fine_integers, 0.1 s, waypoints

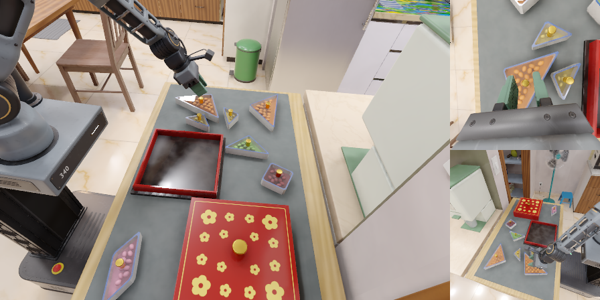R 486 330 104, 55 12 -83, 21 -98 0, 30. Camera 647 -380 599, -6 66 -75, 99 14 5
48581,32952,10424,-29295,-3153,-8954,2966

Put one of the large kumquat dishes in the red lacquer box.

49173,33338,10013,-29294,-3159,-8962,2966
